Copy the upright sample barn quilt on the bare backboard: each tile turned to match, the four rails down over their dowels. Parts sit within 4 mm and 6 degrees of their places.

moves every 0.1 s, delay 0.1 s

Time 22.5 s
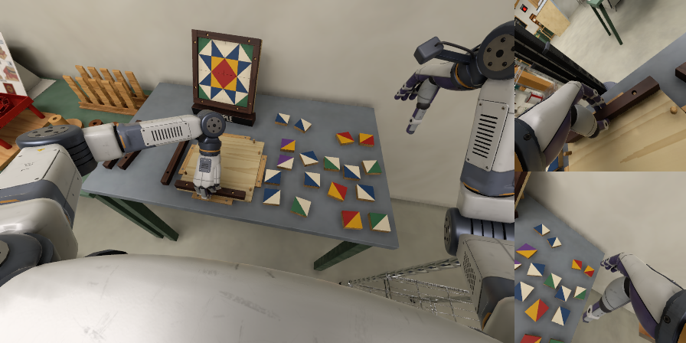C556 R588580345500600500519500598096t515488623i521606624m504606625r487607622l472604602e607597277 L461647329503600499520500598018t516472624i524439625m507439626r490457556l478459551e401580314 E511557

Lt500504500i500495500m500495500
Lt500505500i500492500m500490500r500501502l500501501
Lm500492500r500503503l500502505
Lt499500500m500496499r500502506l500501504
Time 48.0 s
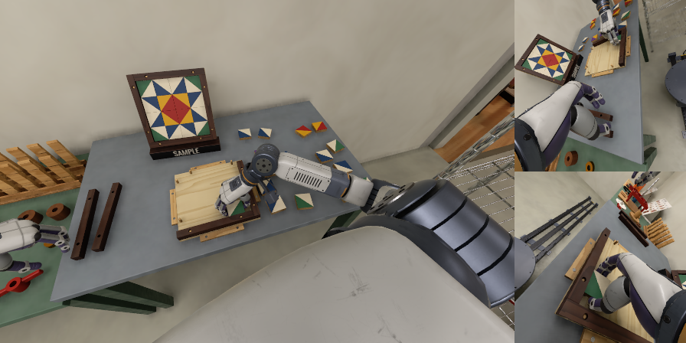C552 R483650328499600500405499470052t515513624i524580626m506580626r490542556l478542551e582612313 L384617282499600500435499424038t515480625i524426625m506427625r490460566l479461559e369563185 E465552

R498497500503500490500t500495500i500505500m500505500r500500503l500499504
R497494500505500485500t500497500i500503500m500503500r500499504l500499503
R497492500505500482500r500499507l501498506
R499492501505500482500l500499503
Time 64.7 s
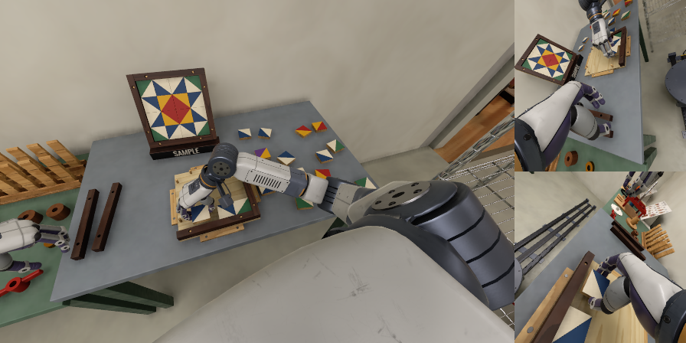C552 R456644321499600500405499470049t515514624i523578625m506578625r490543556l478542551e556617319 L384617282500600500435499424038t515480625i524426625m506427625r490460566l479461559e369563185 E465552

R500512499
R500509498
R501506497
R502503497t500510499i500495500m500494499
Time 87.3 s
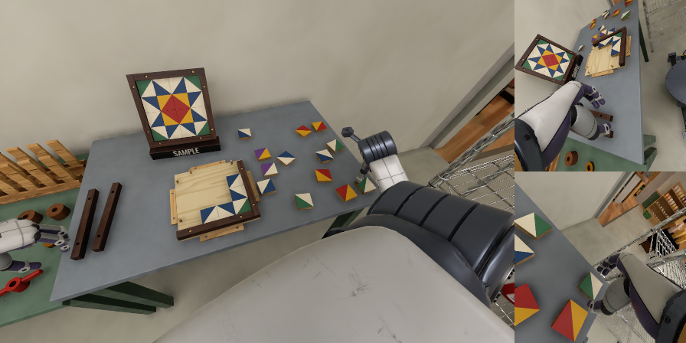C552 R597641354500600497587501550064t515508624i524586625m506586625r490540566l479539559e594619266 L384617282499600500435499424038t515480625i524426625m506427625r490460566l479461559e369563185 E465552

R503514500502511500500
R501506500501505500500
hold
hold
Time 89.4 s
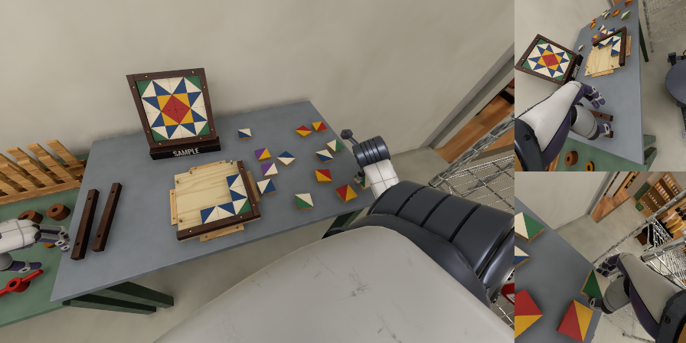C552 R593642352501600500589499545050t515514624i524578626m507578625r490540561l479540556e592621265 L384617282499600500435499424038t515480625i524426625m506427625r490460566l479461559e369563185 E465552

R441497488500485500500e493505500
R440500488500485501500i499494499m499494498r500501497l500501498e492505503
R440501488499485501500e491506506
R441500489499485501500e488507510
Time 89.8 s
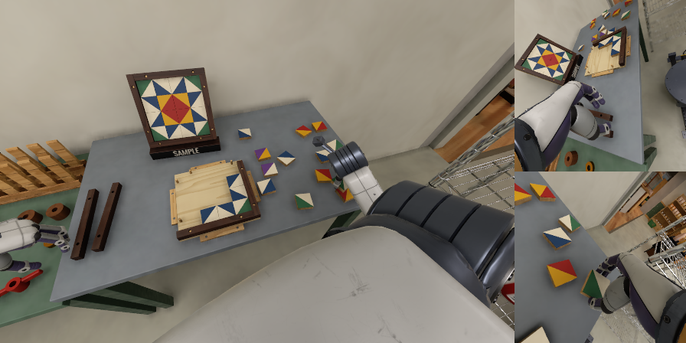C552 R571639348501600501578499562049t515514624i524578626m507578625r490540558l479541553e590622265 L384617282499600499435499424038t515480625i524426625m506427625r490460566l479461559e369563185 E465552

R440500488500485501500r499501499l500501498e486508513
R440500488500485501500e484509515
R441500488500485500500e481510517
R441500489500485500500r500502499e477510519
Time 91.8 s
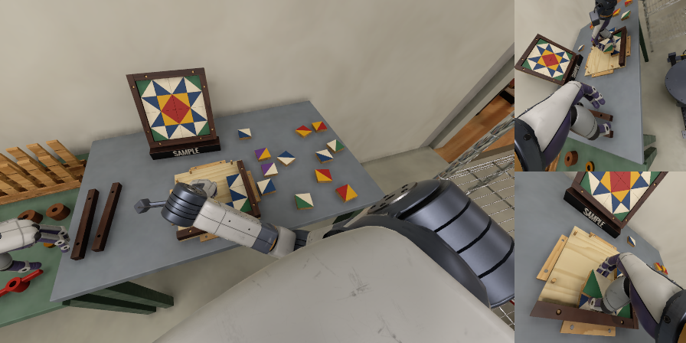C552 R456640325501600501489500599049t515514624i524579626m506579625r490543556l478542551e530632288 L384617282499600499435499424038t515480625i524426625m506427625r490460566l479461559e369563185 E465552

R479508496500486501500
R489506498500491501500
hold
R500501500
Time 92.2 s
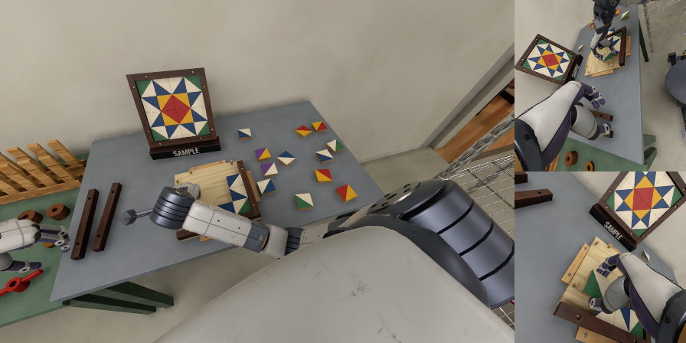C552 R446642324500600501472500596049t515514624i524579626m506579625r490543556l478542551e527631289 L384617282499600500435499424038t515480625i524426625m506427625r490460566l479461559e369563185 E465552

hold
hold
R501505501500499501500
R501511501499498501500
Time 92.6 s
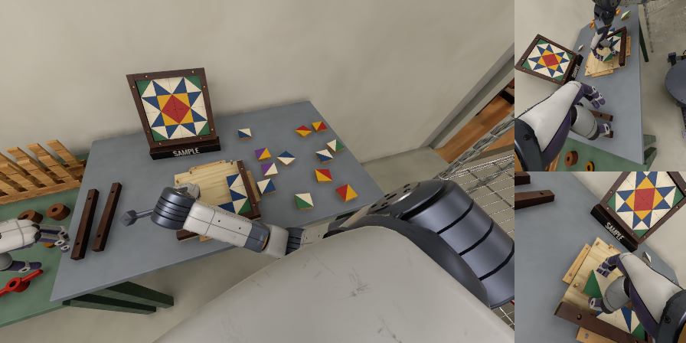C552 R446642324500600501471499596049t515514624i524579626m506579625r490543556l478542551e528631289 L384617282499600500435499424038t515480625i524426625m506427625r490460566l479461559e369563185 E465552

R501515501
R501515500e508501501
R501513500
R501510500
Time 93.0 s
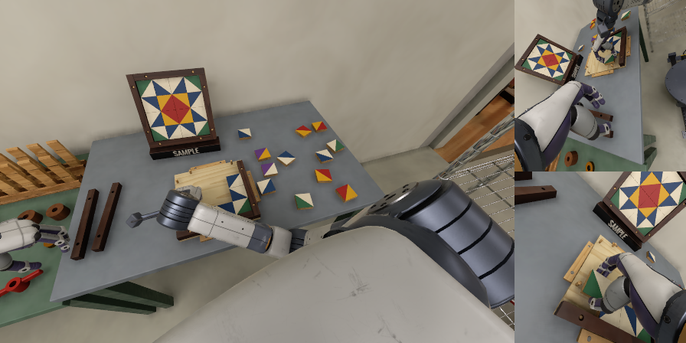C552 R446647324499600500470500595049t515514624i524579626m506579625r490543556l478542551e530632289 L384617282499600500435499424038t515480625i524426625m506427625r490460566l479461559e369563185 E465552

R502506501
R503503501t500510499i500495499m500495499
R502501500t500503500i500498500m500498500
R501501499t500499500i500501500m500501500
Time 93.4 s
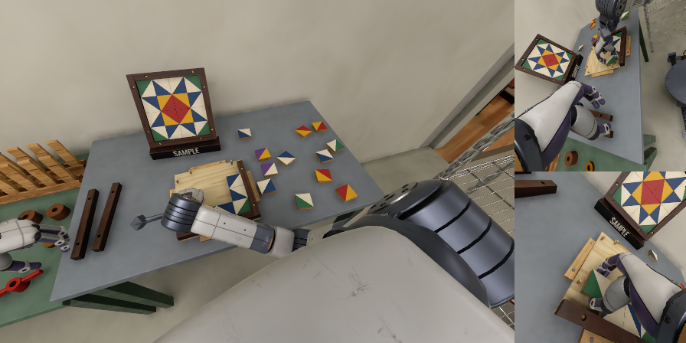C552 R447650324499600500470500595050t515514624i524579625m506579625r490543556l478542551e532632289 L384617282499600500435499424038t515480625i524426625m506427625r490460566l479461559e369563185 E465552

R501501499498500499500t500497500i500503500m500503500
R500499500496500498500t500495500i500505500m500505500
R499496502490501496500t500495500i500505500m500505500r500498504l500498504
R498494503485501495500t500497500i500503500m500503500r500499504l500499503
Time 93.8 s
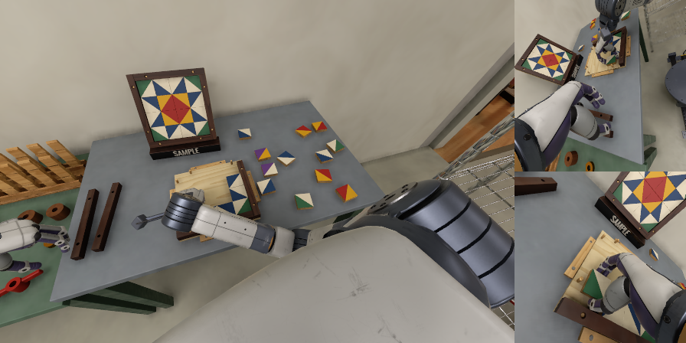C552 R447650324500600497470503595056t515511624i524582625m506582625r490543556l478542551e532632289 L384617282499600500435499424038t515480625i524426625m506427625r490460566l479461559e369563185 E465552

R498493502482501494500r500498507l501498505
R499493500483500494500t500501500r500499504l501499503e481491514
R502495494489499496500r500500503e493493517
R504497489495500498500r500500502l500500502e505497515
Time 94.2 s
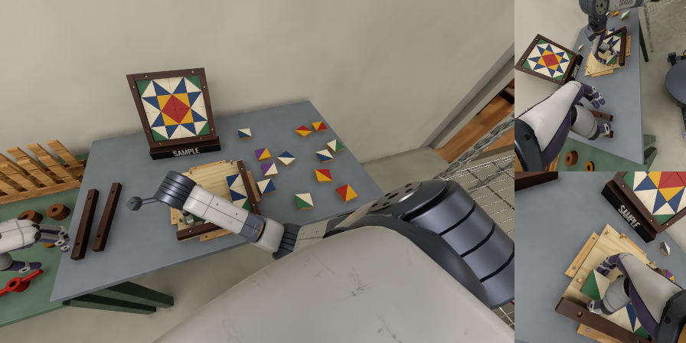C552 R447648323507597476472525593062t515508624i524585625m506585625r490541562l479539556e524630292 L384617282499600500435499424038t515480625i524426625m506427625r490460566l479461559e369563185 E465552

R505499486r500500502e509500508
R504500487r500500502l500500502e508500505
R502500492r500500502
R501500497l501500501
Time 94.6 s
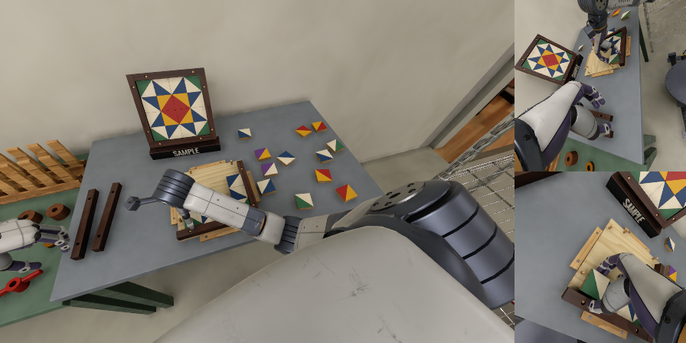C552 R449647319509596472472529591061t515509624i524585625m506585625r490541565l478539558e526629296 L384617282499600500435499424038t515480625i524426625m506427625r490460566l479461559e369563185 E465552

Rl501500501
hold
hold
R499499502e501498505
R498497503e500496510
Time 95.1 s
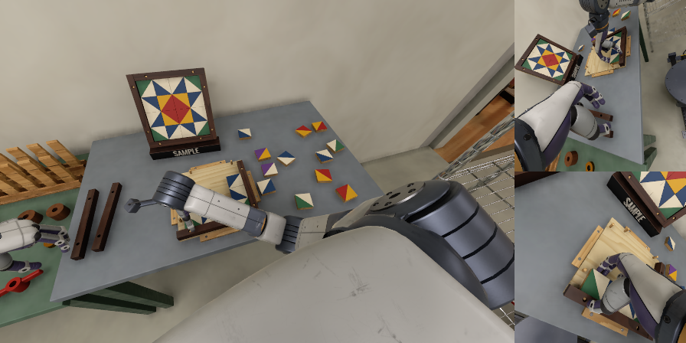C552 R449647318509596472472529591061t515509624i524585625m506585625r490541566l479539559e526629296 L384617282499600500435499424038t515480625i524426625m506427625r490460566l479461559e369563185 E465552

R498489504e499493517
R500481503t500498500i500501500m500501500e499491522
R509477510501503500500e505487531
R519479519502507499500t500499500e519473555
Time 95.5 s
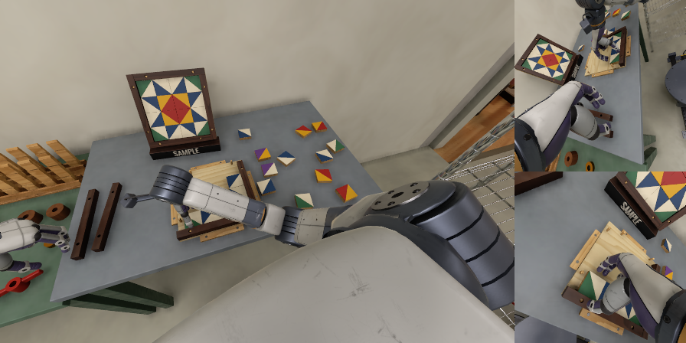C552 R449642319508596472472529592062t515508624i524585625m506585625r490541566l479539559e526626302 L384617282500600500435499424038t515480625i524426625m506427625r490460566l479461559e369563185 E465552

R531485532503510498500m500501500e531472556
R538493540503511498500e537476542
R541499542503511498500e538486523
R541499542503511498500e537489515
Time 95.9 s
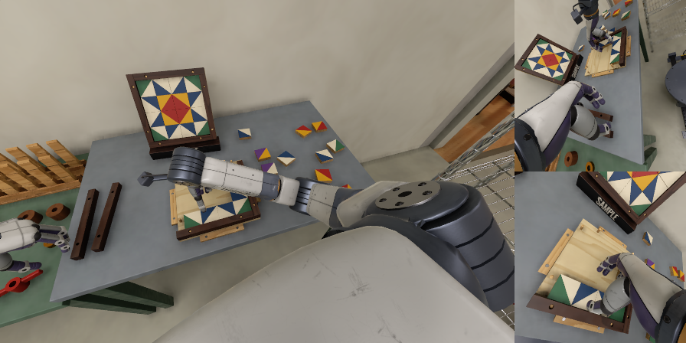C552 R461637332507597475485526595064t515507624i524586625m506586625r490541566l479539559e536617319 L384617282500600500435499424038t515480625i524426625m506427625r490460566l479461559e369563185 E465552

R542499542504512498500
R542500543504512498500
R541500543504511498500
R541500543503511498500
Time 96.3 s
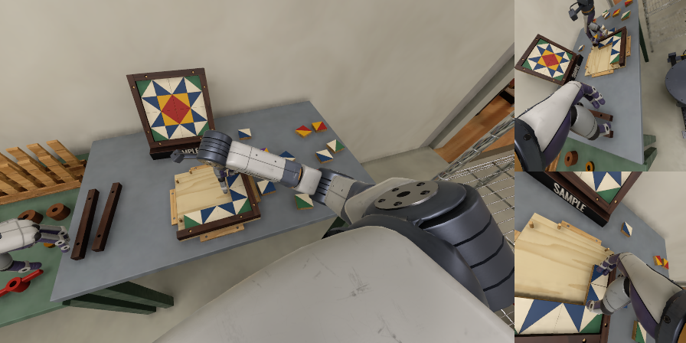C552 R477637349506598479501521598064t515507624i524586625m506586625r490541566l479539559e550614324 L384617282500600500435499424038t515480625i524426625m506427625r490460566l479461559e369563185 E465552

R542500543503511498500
R542500543504512498500e530487505
R541500542504512499500e528486505
R541500542504512499500
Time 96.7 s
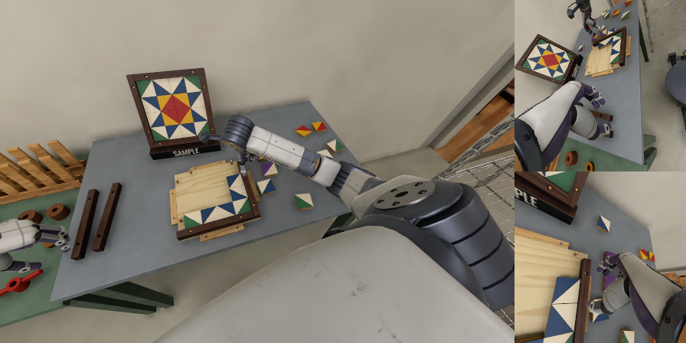C552 R493637365505598482516517597064t515507624i524586625m506586625r490541566l479539559e562610326 L384617282500600500435499424038t515480625i524426625m506427625r490460566l479461559e369563185 E465552

R542500542504511499500
R541500542504511499500
R541500543504511499500
R541500542503512499500
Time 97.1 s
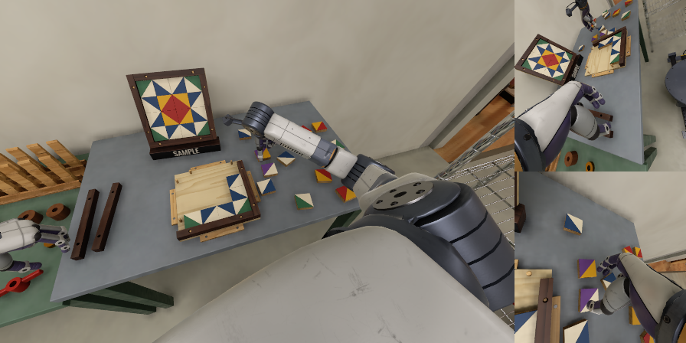C552 R509637382503599486531512594064t515507624i524586625m506586625r490541566l479539559e571605327 L384617282500600500435499424038t515480625i524426625m506427625r490460566l479461559e369563185 E465552

R542500542503512499500
R542500543504512499500e511487505
R541500543504511499500
R541499543504512500500
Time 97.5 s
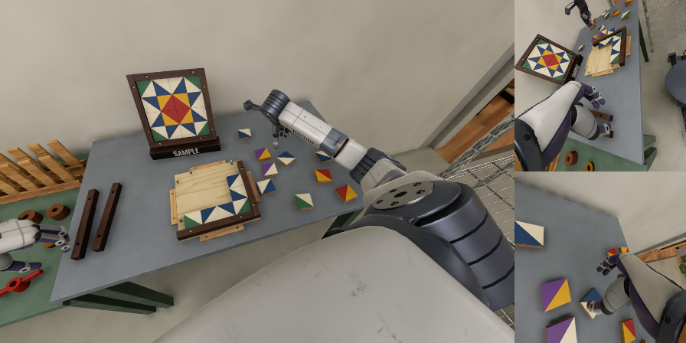C552 R525637399503599490546508589064t515507624i524586625m506586625r490541566l479539559e576601328 L384617282499600500435499424038t515480625i524426625m506427625r490460566l479461559e369563185 E465552

R541499542504512500500
R541500542504512500500
R540501541504511500500
R538505539504511500500
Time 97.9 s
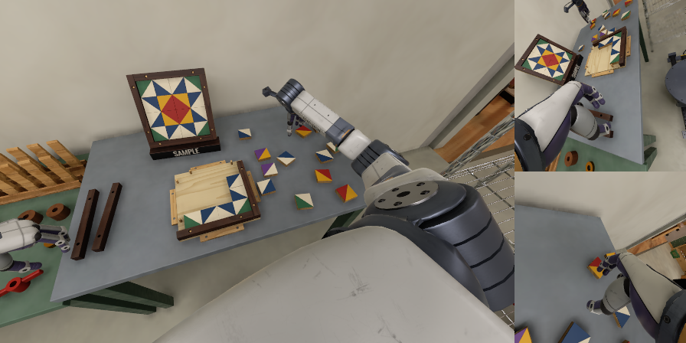C552 R541637415501600494559504580064t515507624i524586625m506586625r490541566l479539559e577597331 L384617282499600500435499424038t515480625i524426625m506427625r490460566l479461559e369563185 E465552

R530512531504512500500
R522520523503512500500
R512523513503511500500
R506521506503511500500
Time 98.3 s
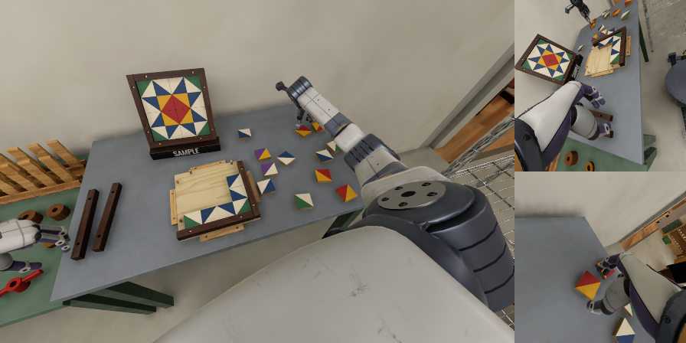C552 R553643427500600497571502570064t515507624i524586625m506586625r490541566l479539559e572595334 L384617282499600500435499424038t515480625i524426625m506427625r490460566l479461559e369563185 E465552

R501513502503507500500
hold
R499501500
hold
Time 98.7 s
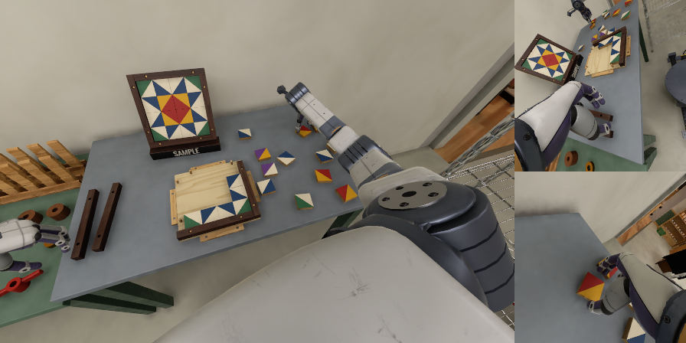C552 R554647428500600500577500564064t515507624i524586625m506586625r490541566l479539559e568597335 L384617282499600500435499424038t515480625i524426625m506427625r490460566l479461559e369563185 E465552

hold
hold
R500506500500501500500
R500511500
R499514500
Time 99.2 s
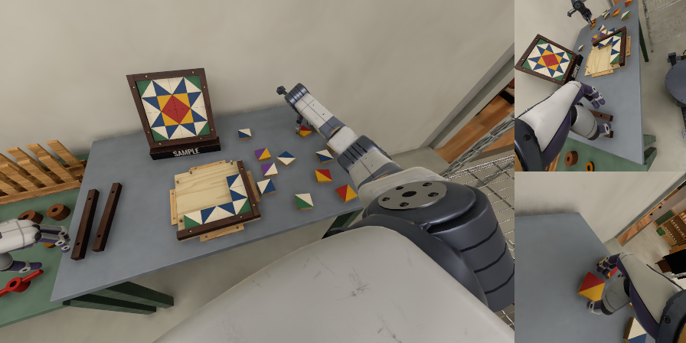C552 R554648428500600500577500564064t515507624i524586625m506586625r490541566l479539559e568597335 L384617282499600500435499424038t515480625i524426625m506427625r490460566l479461559e369563185 E465552

R499513501t500505500i500495500m500495500
R500511500
R500507500i500495500m500495500
Rt500504500i500495500m500495500
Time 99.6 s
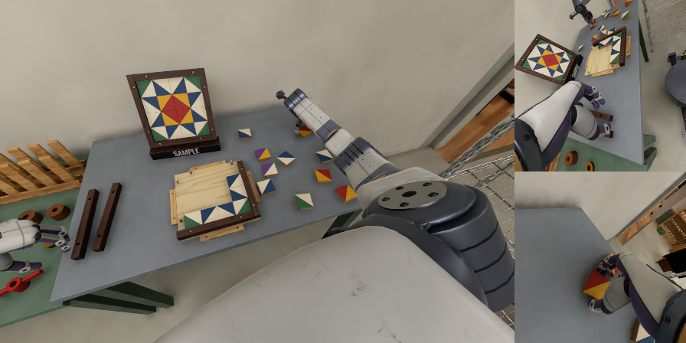C552 R553653428500600500577500564055t515511624i524582625m506582625r490541566l479539559e566598335 L384617282499600500435499424038t515480625i524426625m506427625r490460566l479461559e369563185 E465552

Rt500504500i500495500m500495500
R500500500t500499500i500495500m500495500
R500499500t500504500i500499500m500499500
R500492500t501511499i499498499m500498499r500500497l500500498
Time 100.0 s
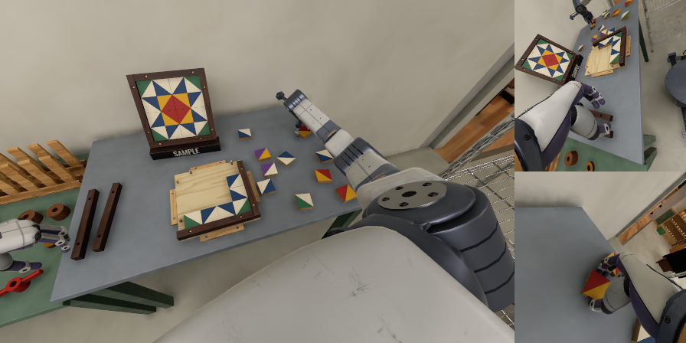C552 R553653428500600500577500564052t515511625i524577626m506578625r490541566l479539559e566598334 L384617282499600500435499424038t515480625i524426625m506427625r490460566l479461559e369563185 E465552

R499483499t501516498i499496499m500497499
R495473495500495500500t501513498m500495498r500500497l501500497
R487469488499490500500t501513498i500492499m500492498r500500497
R476474476499486500500r500500497l501500498
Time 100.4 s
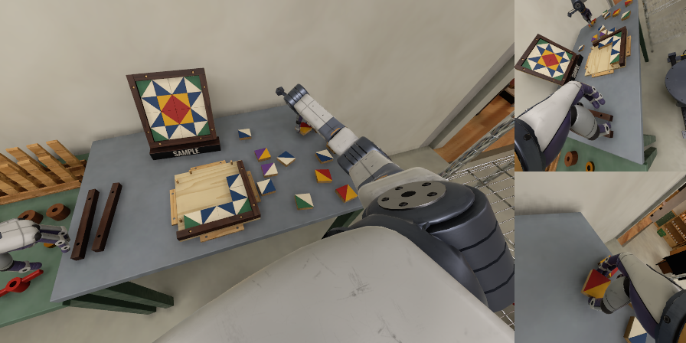C552 R552646427500600500575500567050t515514624i524579625m506579625r490541563l479539557e568597334 L384617282500600500435499424038t515480625i524426625m506427625r490460566l479461559e369563185 E465552

R466483466500486500500t500513499m500493499r500500497l500500498
R460492459500485500500
R457497458499485500500r500500497l500500498
R457501458499485500500e508508489
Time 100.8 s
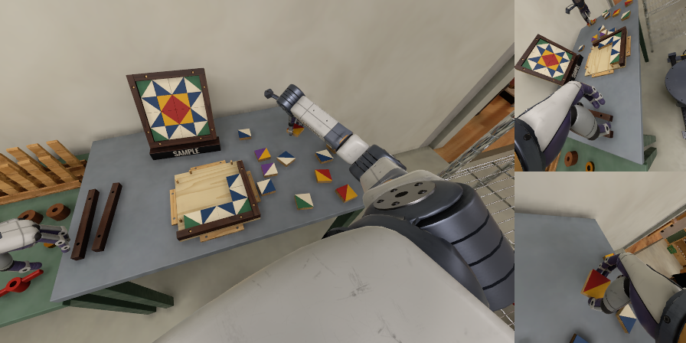C552 R539640414500600501560499580050t515514624i524578625m506578625r490540560l479539554e576600329 L384617282500600500435499424038t515480625i524426625m506427625r490460566l479461559e369563185 E465552

R456501458499486501500t501514498r500501497l500501498e505508491
R457501458499486501500e502508492
R456501457499485500500
R456500457500485500500r499501499l500501499
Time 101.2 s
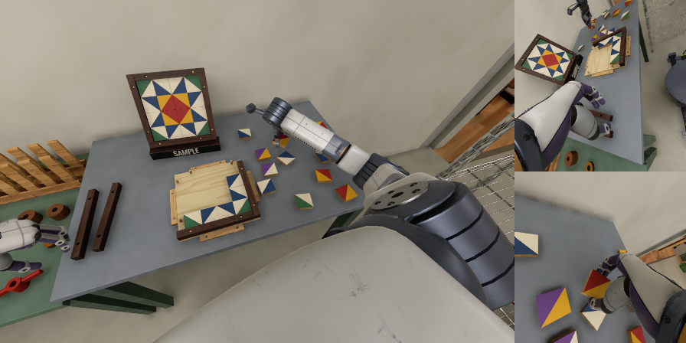C552 R522640398500600500544500590049t515514624i524578625m506579625r490541557l479540552e578603326 L384617282500600499435499424038t515480625i524426625m506427625r490460566l479461559e369563185 E465552

R456501457500485500500
R458500459499486501500
R457501458499486500500e486510498
R458500459499486500500
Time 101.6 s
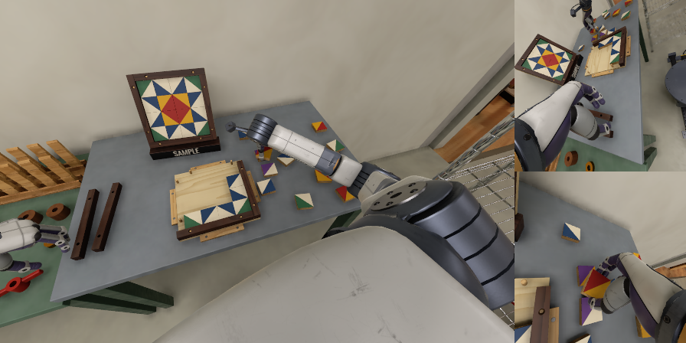C552 R505640381500600500525500597049t515514624i524578625m506579625r490542556l478541551e575607323 L384617282499600500435499424038t515480625i524426625m506427625r490460566l479461559e369563185 E465552

R457500458500485500500
R457500458500485500500
R457500458500485500500
R459500460499486500500e476509498
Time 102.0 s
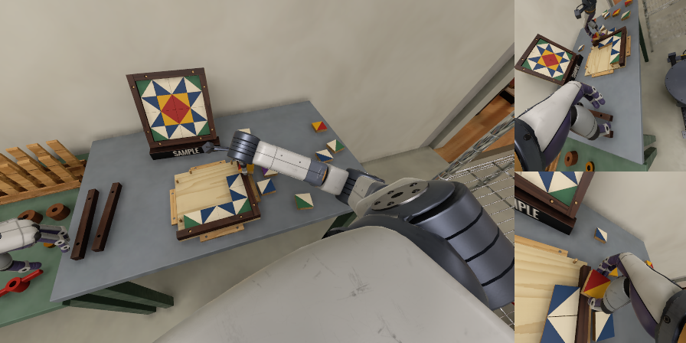C552 R489640365500600501506499600049t515514624i524578625m506579625r490542556l478541551e567612322 L384617282499600499435499424038t515480625i524426625m506427625r490460566l479461559e369563185 E465552

R460500461499486501500e476508498
R465501466500486501500e479507498
R470503471500485500500e484506498
R478506478500485500500e492503499
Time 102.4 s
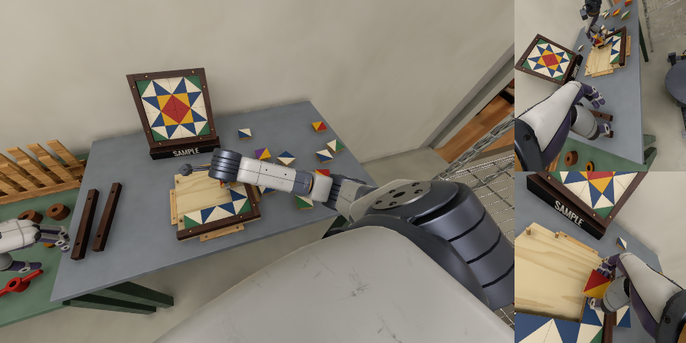C552 R474640350500600500486500599049t515514624i524578625m506579625r490542556l478541551e558615321 L384617282499600499435499424038t515480625i524426625m506427625r490460566l479461559e369563185 E465552

R484508484499486500500
R492507492499491500500
hold
R500500500
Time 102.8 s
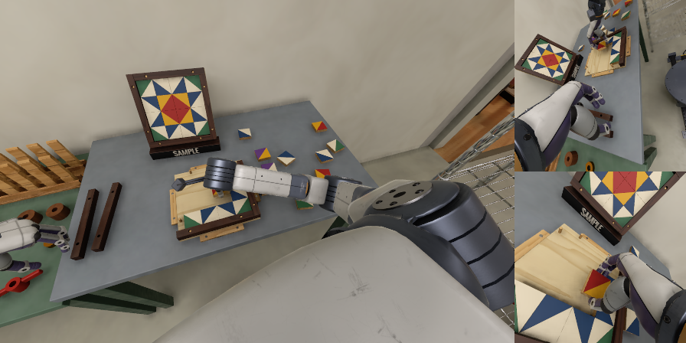C552 R468642345501600500471500596049t515514624i524578625m506579625r490542556l478541551e556616321 L384617282499600500435499424038t515480625i524426625m506427625r490460566l479461559e369563185 E465552

hold
hold
R500505500500501501500
R501511500500502501500
R501515500
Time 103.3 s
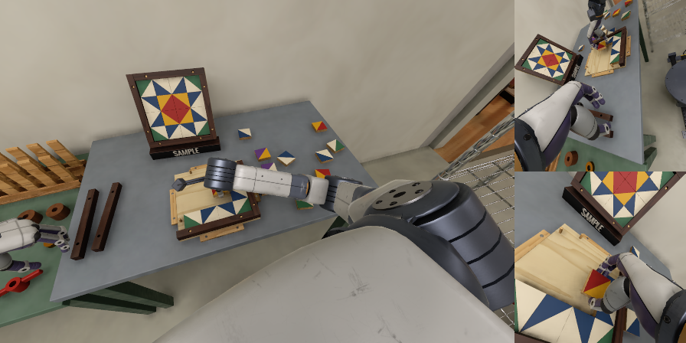C552 R468643345500600500471500596049t515514624i524578625m506579625r490542556l478541551e556616320 L384617282499600500435499424038t515480625i524426625m506427625r490460566l479461559e369563185 E465552

R500515500
R500512500
R501509501t502514499r500501499l500501500
R502505501
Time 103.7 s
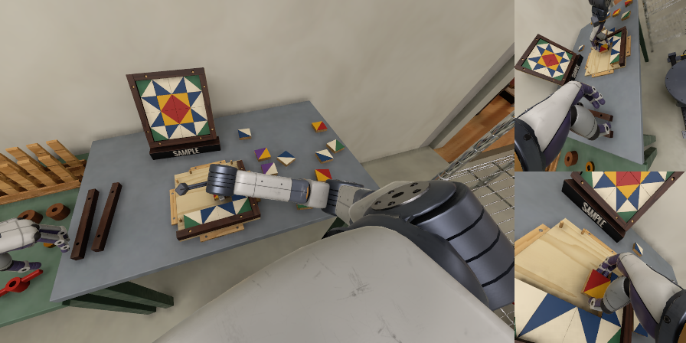C552 R468648345500600500473500596049t515514624i524578625m506579625r490542556l478541551e557617318 L384617282499600500435499424038t515480625i524426625m506427625r490460566l479461559e369563185 E465552

R503504501t502510499i499495500m500495499r500501500
R502502499t500504500i500498500m500498500r500499500l500499500
Rt499499500i500501500m500501500
R500500499498500499500t499497500i500503500m500503500
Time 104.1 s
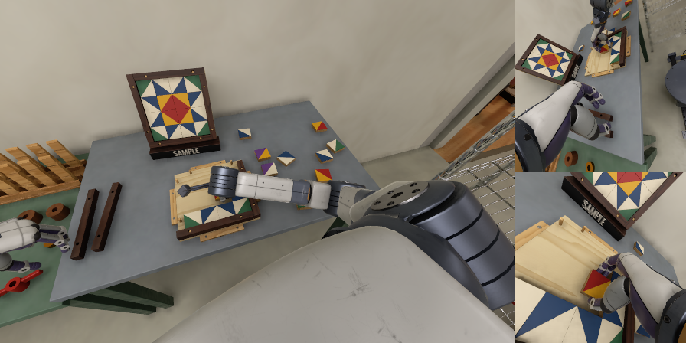C552 R469650345500600500473500596050t516514625i524579625m506579625r490543556l478542551e558618318 L384617282499600500435499424038t515480625i524426625m506427625r490460566l479461559e369563185 E465552

R500499500496500499500t499495500i500505500m500505500
R500496502490499497500i500505500m500505500r500498503l501499504
R500494503485498496500r500499506l501499503
R499492503482499495500t500500499r500499505l500500504
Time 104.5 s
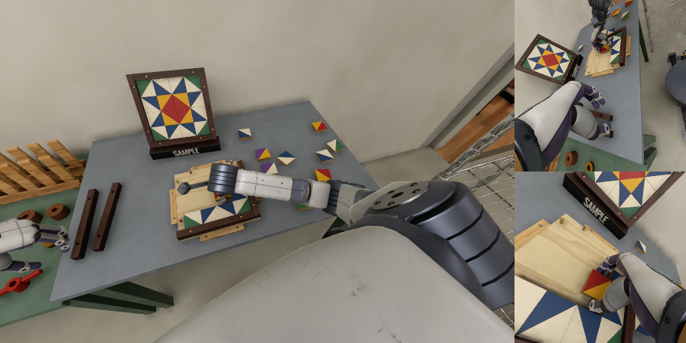C552 R469650345501600494472506596060t515509625i524583625m506584625r490541557l478541552e558617319 L384617282499600500435499424038t515480625i524426625m506427625r490460566l479461559e369563185 E465552

R500493500483499495500l501499504
R501494494488500496500r500501504l501499504
R503498488l501499503
R504499486r500500502e504500498
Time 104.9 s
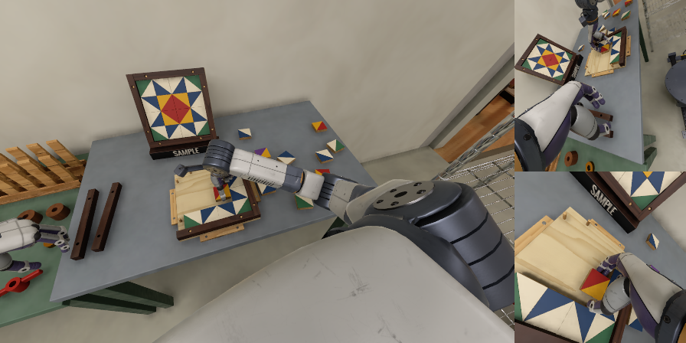C552 R470647344508596473472528592061t515509624i524585625m507585625r490540563l479539557e553616322 L384617282499600499435499424038t515480625i524426625m506427625r490460566l479461559e369563185 E465552

R504500488r500500502l500500501
R503500493
Rr500500501
hold
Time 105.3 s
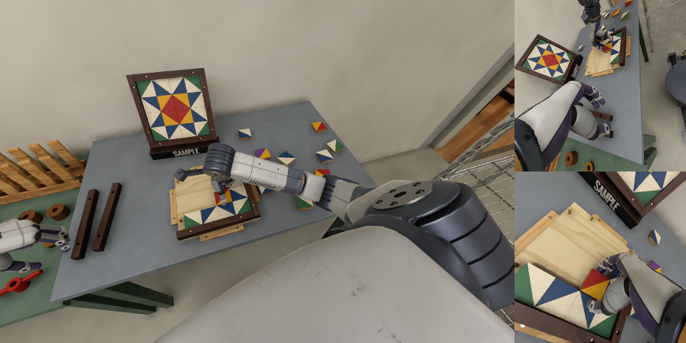C552 R471647339508596472472529592061t515509624i524585625m507585625r490541566l478539559e554616321 L384617282499600500435499424038t515480625i524426625m506427625r490460566l479461559e369563185 E465552

hold
R499499503500499500500
R498496505
R498488504
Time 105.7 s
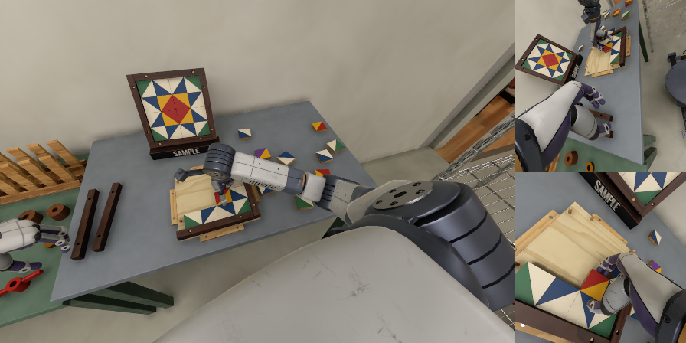C552 R471647340508596472472529591061t515509624i524585625m507585625r490540566l478539559e554616321 L384617282499600500435499424038t515480625i524426625m506427625r490460566l479461559e369563185 E465552

R501480502t500498500i500501500m500501500
R514476501502499501500
R531479501503499501500
R548487501503499501500
